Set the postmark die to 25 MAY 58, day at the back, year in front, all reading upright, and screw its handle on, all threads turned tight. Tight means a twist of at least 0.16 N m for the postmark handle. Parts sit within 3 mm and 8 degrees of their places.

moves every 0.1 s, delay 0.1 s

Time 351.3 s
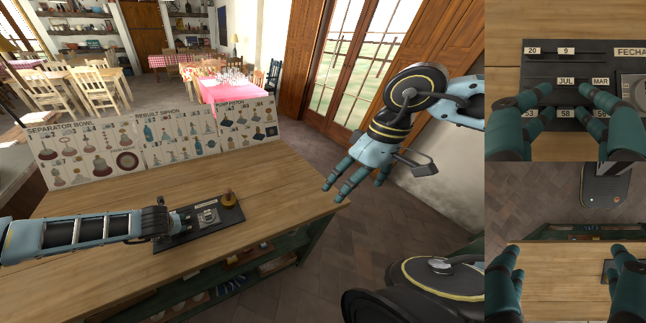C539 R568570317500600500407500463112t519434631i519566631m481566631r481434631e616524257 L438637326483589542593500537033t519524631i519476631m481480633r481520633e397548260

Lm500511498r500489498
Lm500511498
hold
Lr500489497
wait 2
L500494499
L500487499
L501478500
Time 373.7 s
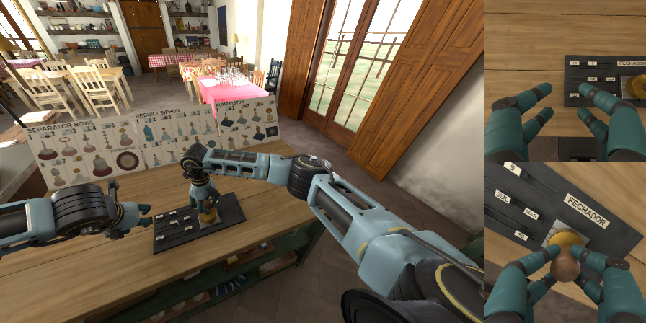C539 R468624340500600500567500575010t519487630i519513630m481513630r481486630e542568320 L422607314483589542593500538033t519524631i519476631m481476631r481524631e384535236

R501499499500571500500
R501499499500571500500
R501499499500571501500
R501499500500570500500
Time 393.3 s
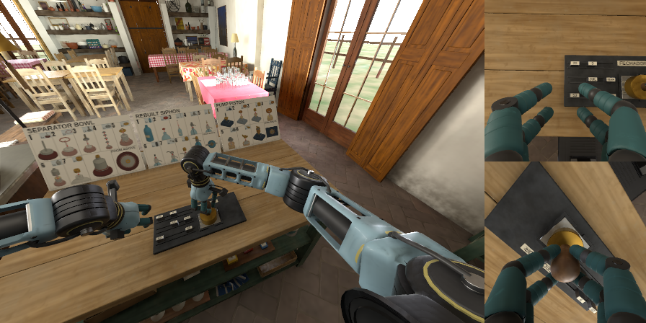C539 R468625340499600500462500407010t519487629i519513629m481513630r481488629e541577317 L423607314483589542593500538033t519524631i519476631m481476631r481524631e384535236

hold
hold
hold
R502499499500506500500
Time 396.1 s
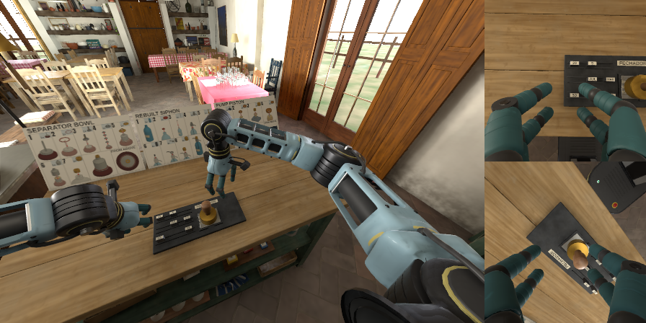C539 R487599344499600501464501407060t518462631i519538631m481538631r481462631e557561322 L422607314483589542593500538033t519524631i519476631m481476631r481524631e383535236

R519492502
hold
hold
hold
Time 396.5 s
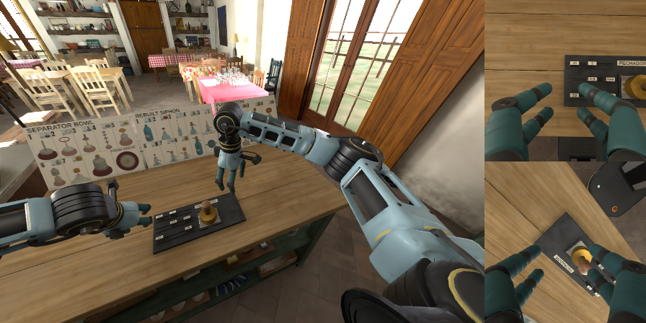C539 R493596345499600500464500407060t518462631i519538631m481538631r481462631e565556322 L422606314483589542593500538033t519524631i519476631m481476631r481524631e383535236

hold
hold
hold
hold
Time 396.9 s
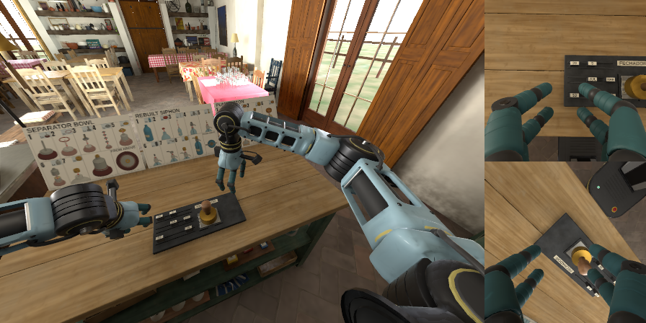C539 R493596345500600500464500407060t518462631i519538631m481538631r481462631e565556322 L422606314483589542593500538033t519524631i519476631m481476631r481524631e383535236

hold
hold
hold
hold
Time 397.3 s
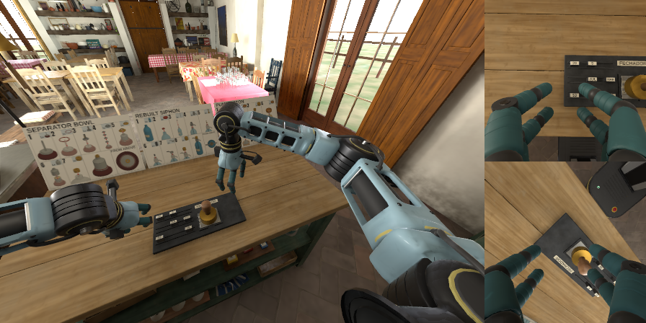C539 R493596345500600500464500407060t518462631i519538631m481538631r481462631e565556322 L422606314483589542593500538033t519524631i519476631m481476631r481524631e383535236

done
